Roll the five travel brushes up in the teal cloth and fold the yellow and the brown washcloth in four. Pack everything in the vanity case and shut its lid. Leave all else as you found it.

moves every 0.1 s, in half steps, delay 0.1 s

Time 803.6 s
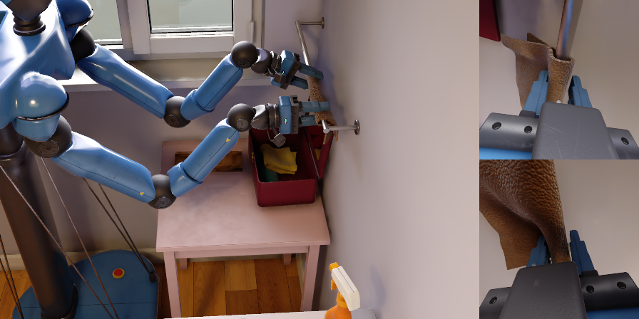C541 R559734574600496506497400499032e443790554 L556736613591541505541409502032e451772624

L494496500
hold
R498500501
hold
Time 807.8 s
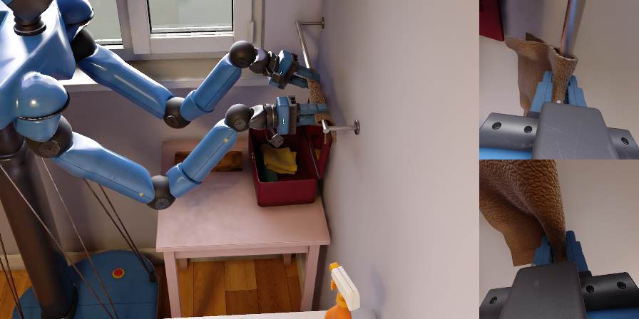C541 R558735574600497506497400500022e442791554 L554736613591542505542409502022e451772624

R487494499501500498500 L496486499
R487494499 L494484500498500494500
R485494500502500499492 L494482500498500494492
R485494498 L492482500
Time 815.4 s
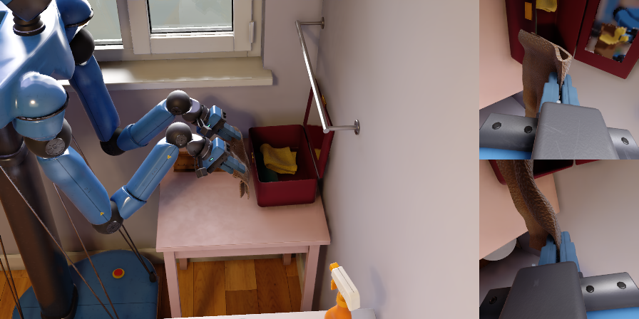C541 R501802587576565504564424504009e403812551 L497801626577564505564423504007e394814640

R491574505499500511500 L491574505499500513500
R493574504499498511500 L493572504499500511500
R492572502499500513500 L495570503499500511500
R494566500501500510500 L494566502499500511500
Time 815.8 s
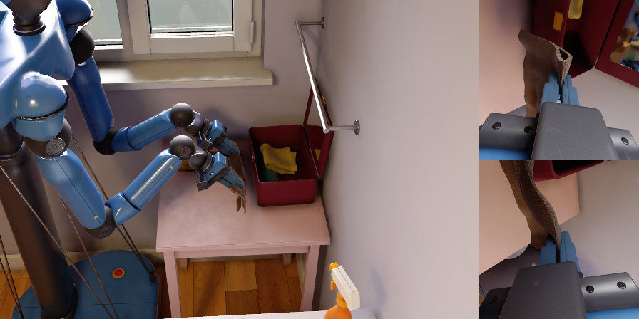C541 R499819588570571504571429505008e398814548 L496818627571571504570429505007e388815642

R496548501500500508500 L496550501500500508500
R498530501500500506500 L498530501500500506500
R500514500 L498514501
hold
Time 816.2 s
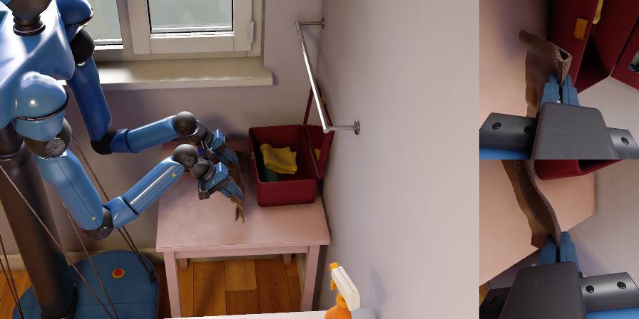C541 R499828588567575504574433505008e397814547 L495827627567575504574433505007e385815643

hold
hold
hold
hold
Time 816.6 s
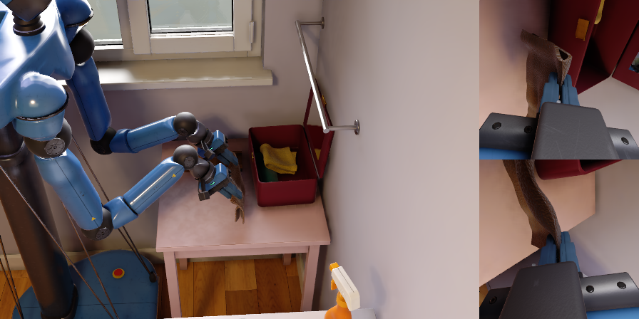C541 R499829588567575504574433505008e396814546 L495827627566575504574433505007e385815643

hold
hold
hold
hold
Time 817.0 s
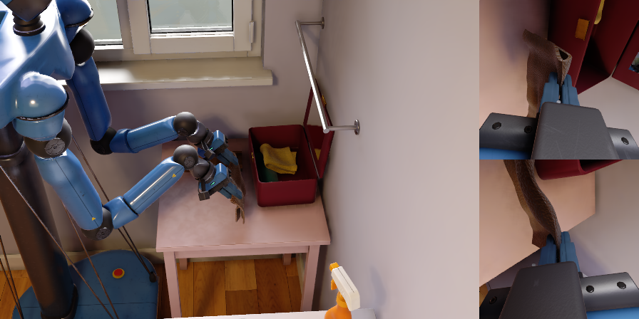C541 R499829588567575504574433505008e396814546 L495827627567575504574433505007e385815643

hold
hold
hold
hold
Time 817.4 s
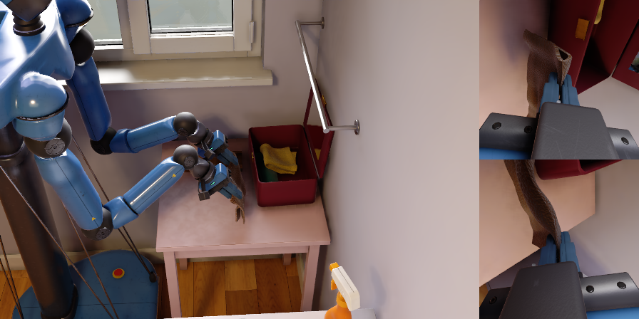C541 R499828588567575504574433505008e396814546 L495827627567575504574433505007e385815643

R498506501 L498506499
R496512501499500498500 L496514499501500498500
R492522500 L489522499501502496500
R485526500501500496500 L483526498
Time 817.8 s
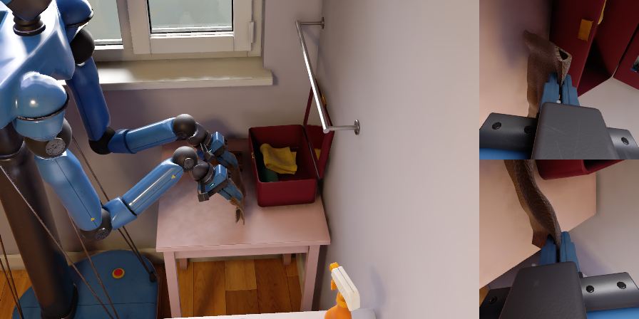C541 R498830588567574504574433505008e396814546 L494830627567574504574432504007e384815643

R475526498 L475526498499500498500
R467524499501500498500 L468522498501500496500
R464522497 L464522497
R462522498499500498500 L464524497
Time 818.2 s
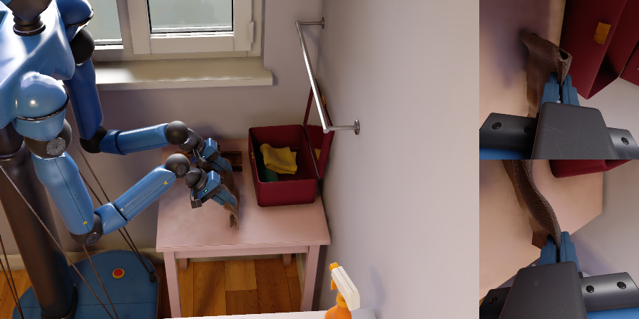C541 R492836588569572504572431504008e389815542 L489835626569572504572431504007e376816645

R465524499 L464526497499500498500
R468528498499500498500 L467526499
R470528498 L468528498
R468528498 L470528498499500498500
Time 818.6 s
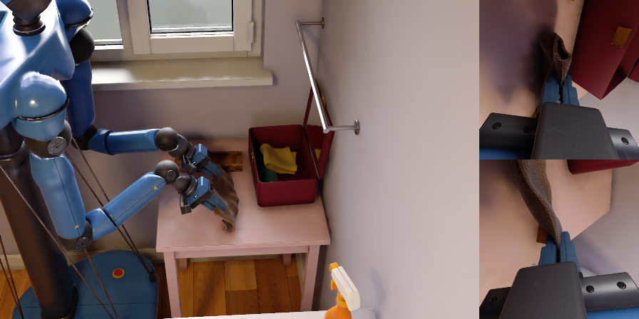C541 R485842587570571504571430504008e382816538 L481841626570571504571430504007e366815648

R468528498 L470530498
R468530498 L468530498
R470530498 L468530498
R470530498 L471530499
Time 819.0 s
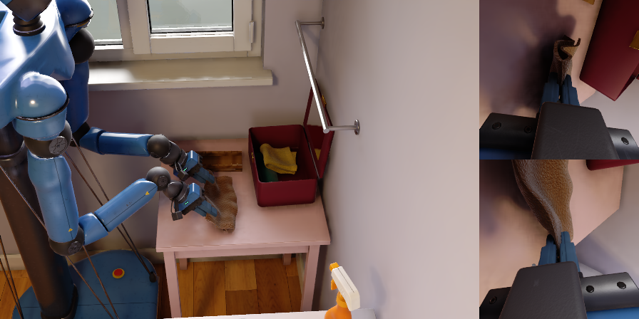C541 R478849587570571504571430504008e377816533 L474848625571570504570429504007e359814651

R470526498 L470528498
R473522499 L472524497
R479514499 L479520499
R487508499 L487512499
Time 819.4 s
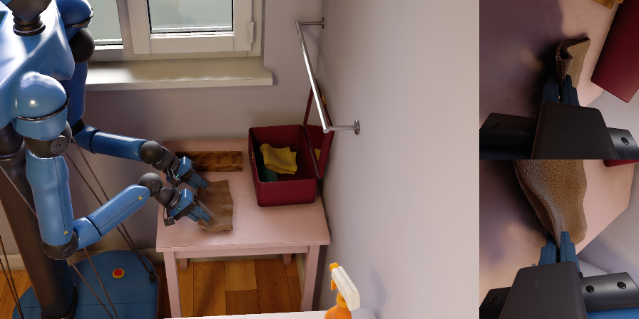C541 R472854587570571504571430504008e373815529 L468853625571570504570429504007e354813654

L494506500
hold
R500500500
hold
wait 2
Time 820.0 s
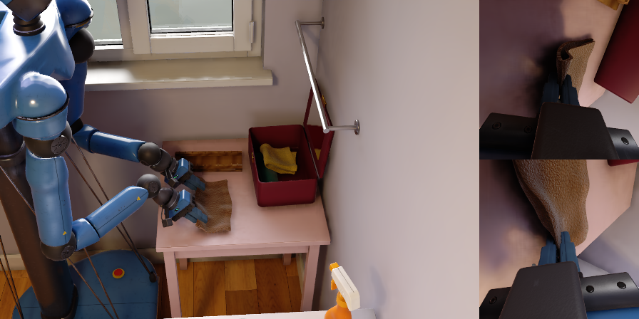C541 R471855587570571504571430504008e373815528 L467855625571570504570429504007e352812655

R500500500501500498505 L500500500500500500503
R500498500
R498498499500500500510 L498498501500500500511
R498498499
R496498499500500500514 L496496499500500500506
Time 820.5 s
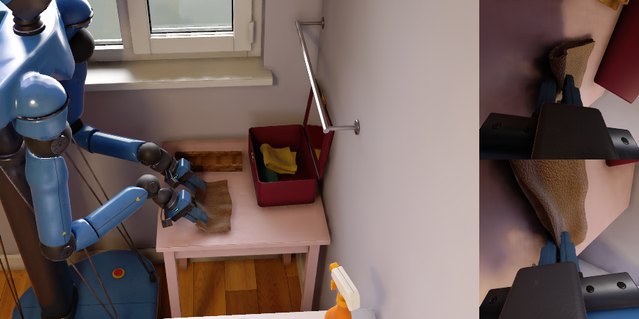C541 R471854587571571504570429504010e372815528 L467855625571570504570429504019e352812655

R487494499 L487494499
R477490498500500500504 L477492498501500502503
R462480496 L462480498503502503500
R452468492499500498504 L454468500508506506504
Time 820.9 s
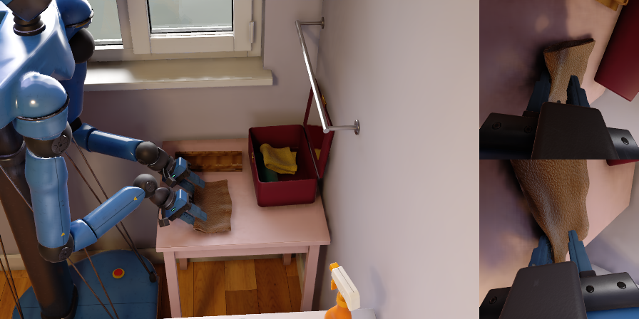C541 R468853586571571504570429504028e371814526 L464853625571571504571429504028e351811657

R464452483 L462458506511512511500
R482442472501500496500 L476454511512518515500
R497446464501500496500 L490468511510524516500
R506456459501500496500 L501484510506528515500
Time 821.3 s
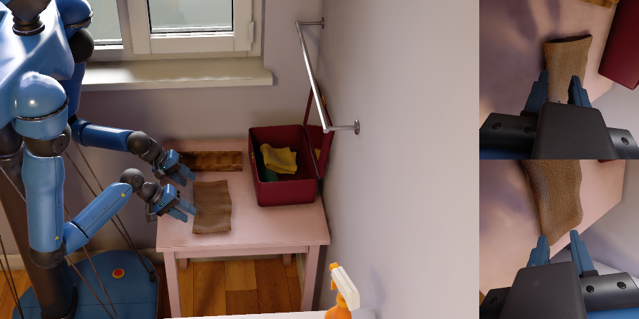C541 R460843583572569505569428504032e367813519 L456845626565576504576435493032e347810659

R510462454500500494500 L505492509504530514500
R511464447500500494503 L506492509501530512503
R514466443498500494500 L508494508501530512500
R515468440498500494504 L511494510504530514500
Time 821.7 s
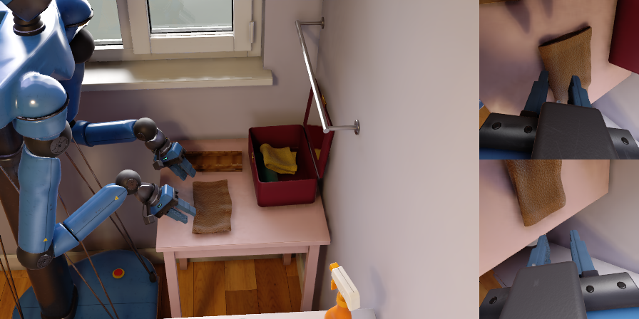C541 R462834572575566505566425504032e359811517 L456842628556582492578444473032e348811652

R516470438501500496500 L513496509504530514500
R518472435501500496504 L515496509501530512500
R518472437500502494500 L515498509501530512500
R518472437500502494500 L515498509502530514500
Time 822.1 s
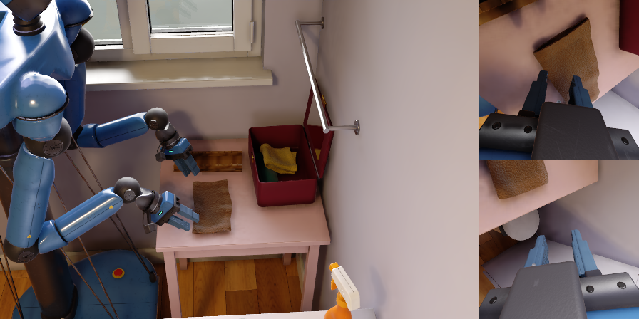C541 R465828558577564506564423504037e350809522 L459841630545588482575452455035e357814646

R519470441498500494500 L514498507504530514500
R520470445498500494500 L514500507503530512500
R520470449501500496503 L512500505503530512500
R518470452501500496500 L512500505506530509503
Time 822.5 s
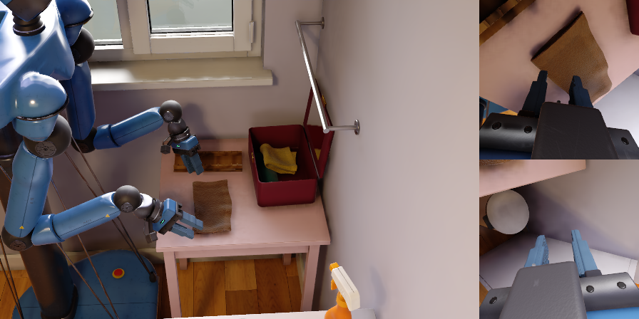C541 R469821545580560505560420504037e347809533 L462841631531592475567460437035e369816645

R517466454500500494500 L514502505508530506500
R518466458500502494500 L514504507510530506500
R520468459498502494500 L514506507512530505500
R522468459498500494500 L514506507509532504500
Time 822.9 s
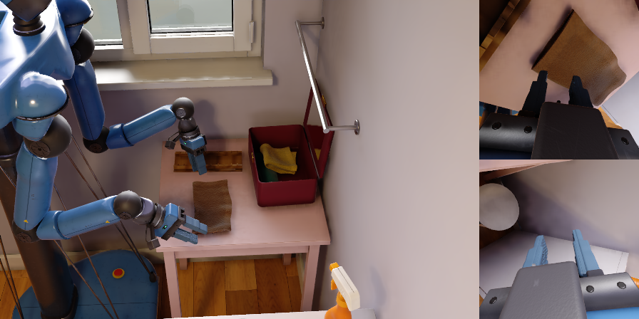C541 R473814535582557506557418503040e351811541 L465842633520595474552468421036e380816645

R523468461501500496500 L516506506509532504500
R523468463501500496503 L516508506511530503500
R524468465500500494500 L518510506511530503500
R524468467500500494500 L518512506510530506500
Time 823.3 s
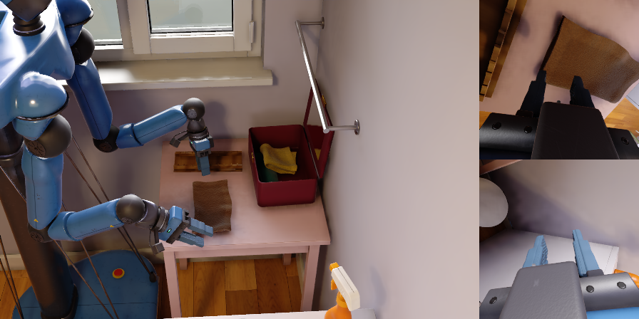C541 R478807527584554506554416503040e361813543 L469843634511597478532476409038e388815645

R525470469 L516512506510528506500
R523472471499500496500 L516512504509526504500
R517478479501502496500 L513508503507520502500
R510486489 L507504502504514501500
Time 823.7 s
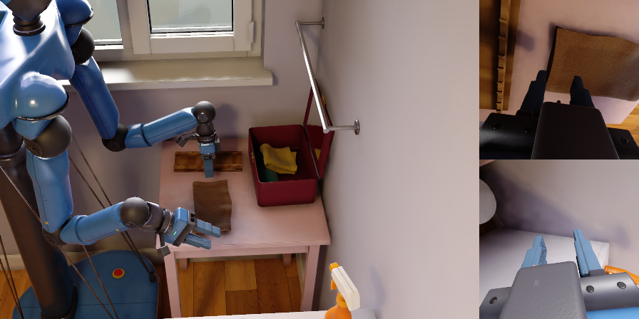C541 R484801519586551506550414504043e372815542 L472846635503599484512484402038e395814645

R503494495499500498500 L502502501
hold
hold
R500498500
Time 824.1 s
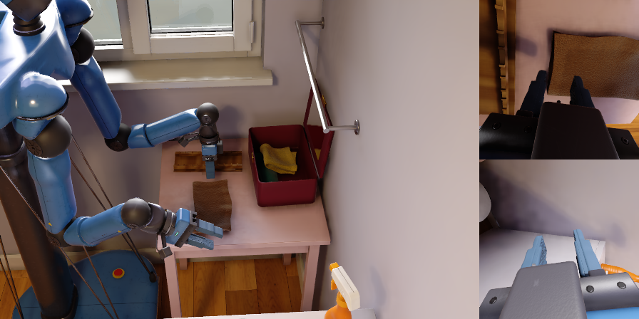C541 R485799518587549506549413503043e374815541 L473847635501599486506486401038e397813645

hold
L500504500
L498510499498498501500
L497518497498496501500
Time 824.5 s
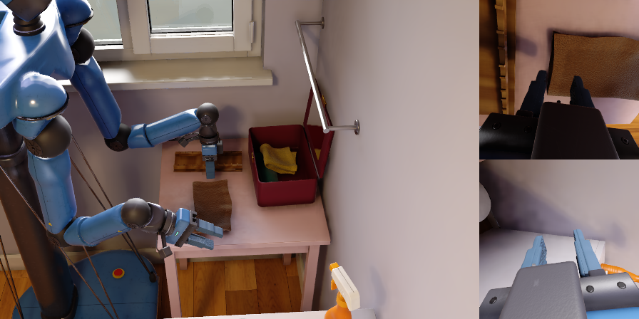C541 R485799518587549506549413503043e374815541 L474847635501599486506485401038e397813645

L497524497500494500500
L497528497500494500500
L499528496498494501500
L499528498
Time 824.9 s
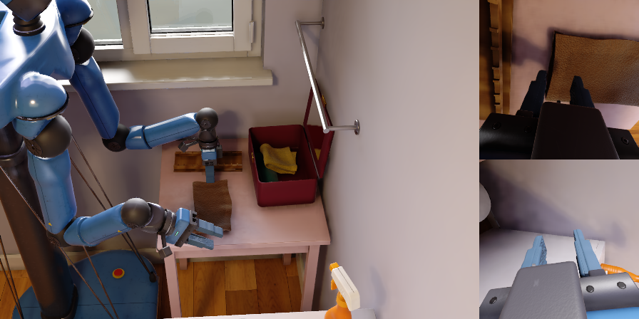C541 R485799518587549506549413503043e374815541 L473852635502599485510485402038e395814645

L499528498
L499520498
L499512498
hold
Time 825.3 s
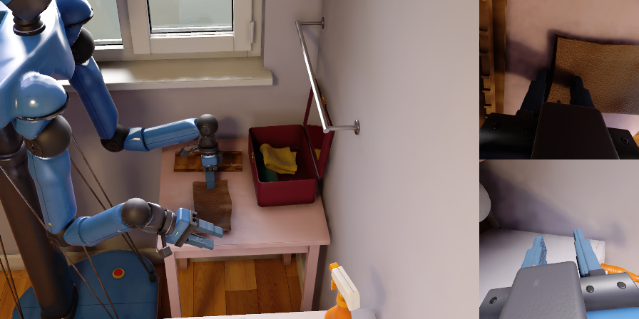C541 R485799518587549506549413503043e374815541 L473858634502599484511484402038e393814645

hold
hold
L502502499500498500497
L502502499500498500494
R500500500 L501502498498498499500
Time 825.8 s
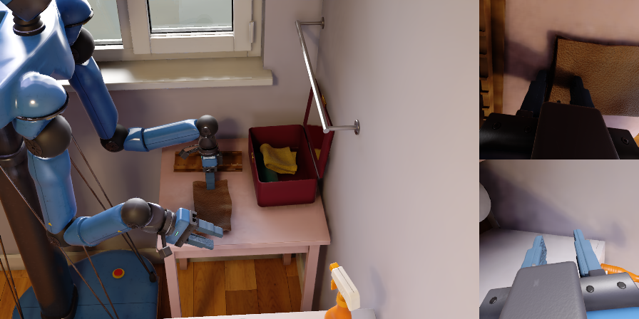C541 R485799518587549506549413503043e374815541 L473859634502599484512484402038e393814645

L501502496
L501502496498500501497
L501502496496500501494
L501502496496500499500
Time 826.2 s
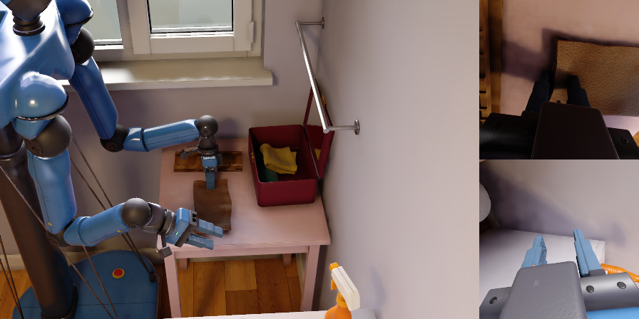C541 R485799518587549506549413503043e374815541 L473859633502598482513482402026e393814645

L499502496498500499497
L499502496496500499500
L501500496496500499496
L501500496496500499500
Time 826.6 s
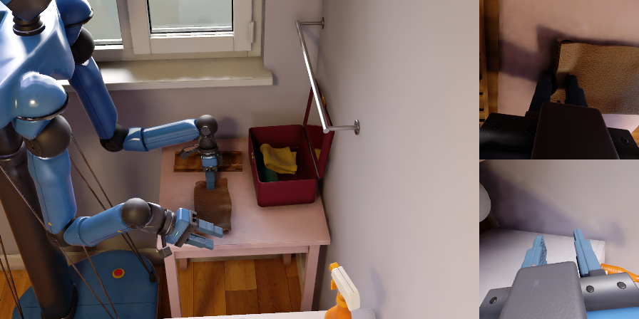C541 R485799518587549506549413503043e374815541 L473859633503598479513479403021e393814645

L501500496496500501497
L499502496496500501500
L499502498498500499496
L499500498498500499500
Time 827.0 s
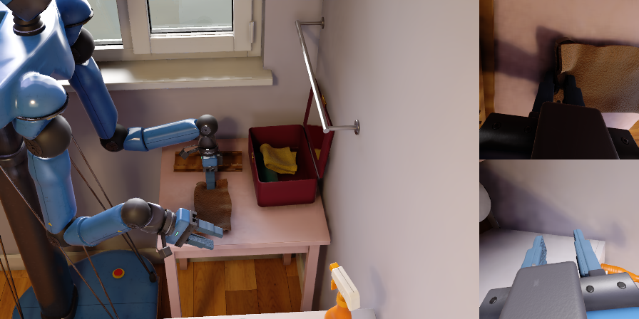C541 R485799518587549506549413503043e374815541 L473859632503597477513476404016e393814645

L501500496498500501496
L501500496498500501500
hold
L500500500498500501500
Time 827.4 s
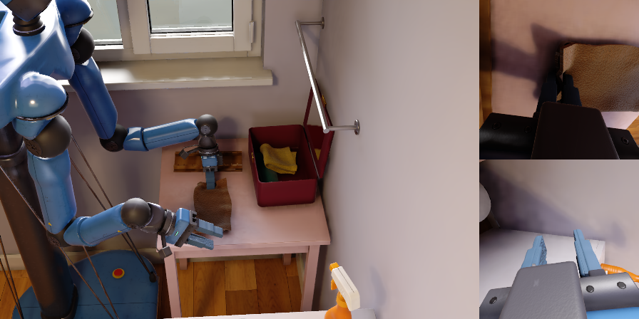C541 R485799518587549506549413503043e374815541 L473859631503597475513475404012e393814645

L500500500498500501497
L499500498500500500507
L499500498500500500490
L500500500500500500497
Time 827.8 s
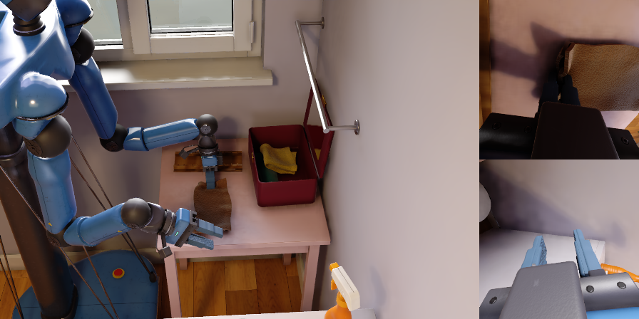C541 R485799518587549506549413503043e374815541 L473859631503597475513474404009e393814645

hold
hold
L499500498500500500506
L499500498500500500507
hold
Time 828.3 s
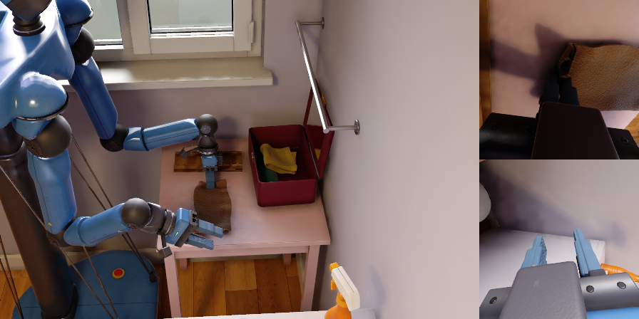C541 R485799518587549506549413503043e374815541 L473858631503597474513474404007e393814645

hold
hold
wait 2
L500500500500500500490
hold
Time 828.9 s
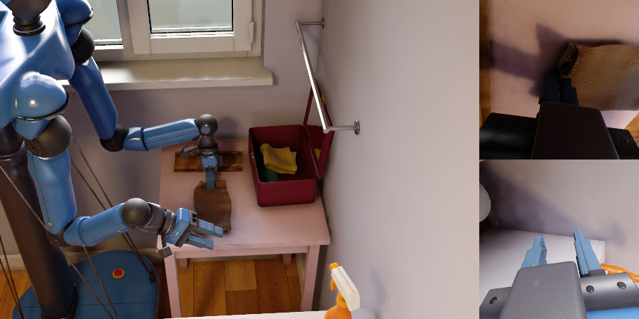C541 R485799518587549506549413503043e374815541 L473858631503597474513474404006e393814645

hold
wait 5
L500492500501500498500
L499482498501500496500
L500470492502500491500
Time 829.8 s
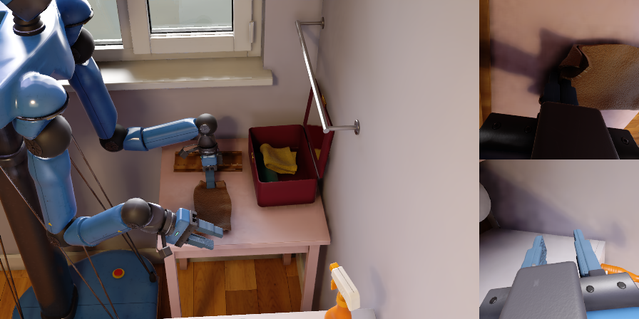C541 R485799518587549506549413503043e374815541 L473857631505597475512475404006e392814645

L502460483503500489500
L502458475505500488500
L502460470506498490500
L503464464506498492500
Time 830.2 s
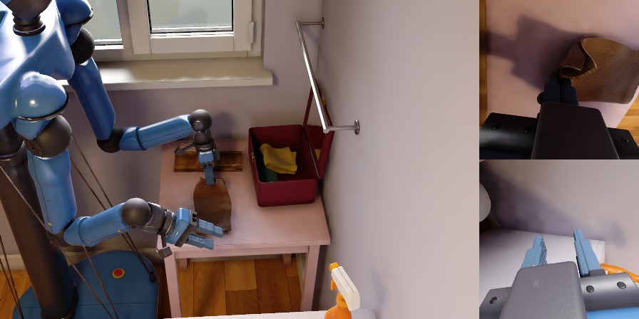C541 R485799518587549506549413503043e374815541 L474849627512597478511477403006e390815644

L503468458506500492500
L502474454509500494500
L502480454509500495500
L504486451510500497500
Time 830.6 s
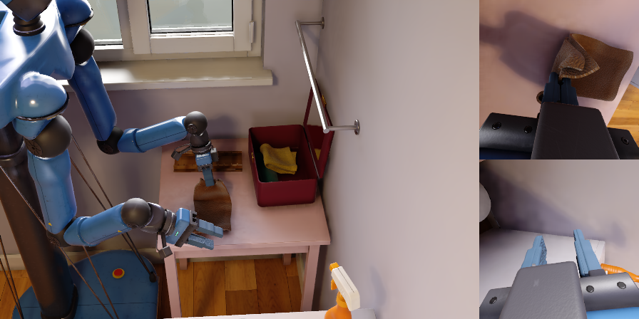C541 R485799518587549506549413503043e374815541 L474842617518597484511482402006e391815642

L504490451510500499500
L503494449511502501500
L503498449511502501500
L504502451511500503500
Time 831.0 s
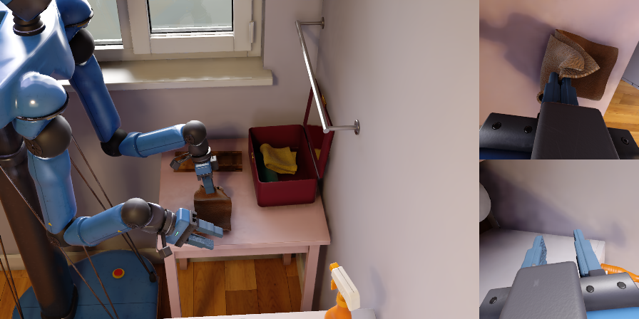C541 R485799518587549506549413503043e374815541 L475841606518598492510490401005e395814638

L502506452514500507500
L502510452515502509500
L505514455515502509500
L506520459517500508500
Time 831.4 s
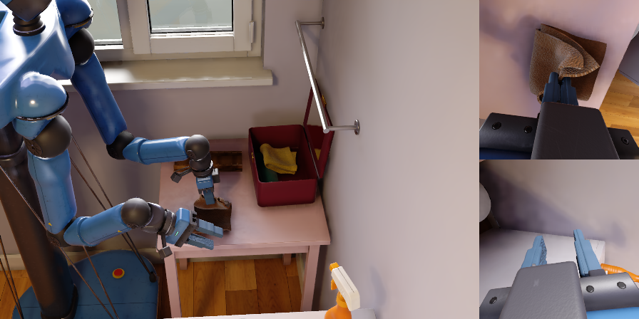C541 R485799518587549506549413503043e374815541 L476842595513599502510501400005e401811631

L502526462520500511500
L500526469520500511500
L500526477520500511500
L500526485518500512500
